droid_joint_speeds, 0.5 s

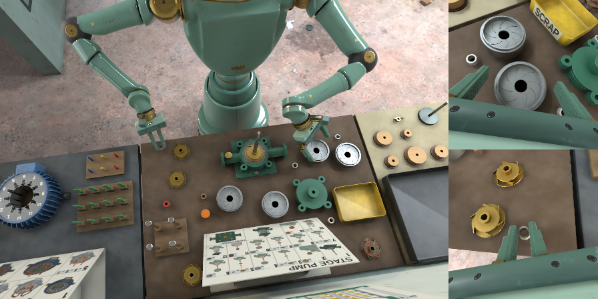R joints 62 87 -93 125 19 -34 -100, 440 -360 28, 68 17 -71, 25 -97 1, 20. L joints 77 37 -91 106 73 -127 -20, 547 251 61, 50 51 -71, 71 -71 -1, 110. Torso joints 288. Base. Camera 896 -145 1078, -36 3 -93, 14 99 -2

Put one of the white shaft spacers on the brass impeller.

[0.27, -0.14, 0.30, 0.40, 0.84, -0.75, -0.09, 1.00, 0.00, 0.00, 0.00, 0.00, 0.00, 0.00, 0.00, 0.00, 0.000, 0.000, 0.000, 0.000]
